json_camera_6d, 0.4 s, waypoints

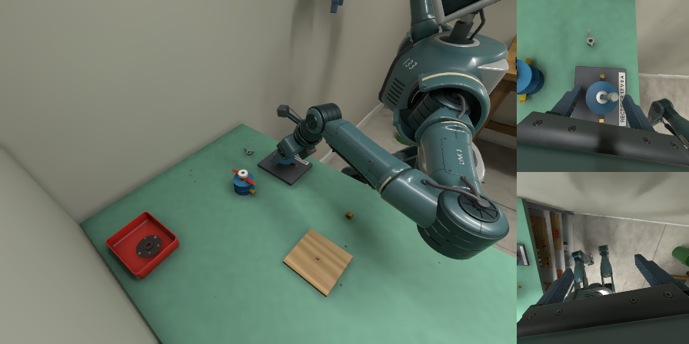R 271 -575 838, 3 71 70, 39 -65 65, 110. L 80 -50 721, -30 32 90, 79 -44 42, 75. Base. Camera 521, -3 -71 -70
{"right": {"position": [0.271, -0.575, 0.838], "rotation": [-0.922, -0.249, 0.297, 0.386, -0.655, 0.650], "gripper": 0.110}, "left": {"position": [0.080, -0.050, 0.721], "rotation": [-0.532, -0.838, 0.122, 0.793, -0.441, 0.420], "gripper": 0.075}, "base": [0.000, 0.000, 0.000]}

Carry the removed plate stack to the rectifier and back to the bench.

{"right": {"position": [0.271, -0.575, 0.838], "rotation": [-0.922, -0.249, 0.297, 0.386, -0.655, 0.650], "gripper": 0.110}, "left": {"position": [0.079, -0.059, 0.711], "rotation": [-0.533, -0.837, 0.126, 0.793, -0.441, 0.421], "gripper": 0.076}, "base": [0.000, 0.000, 0.000]}
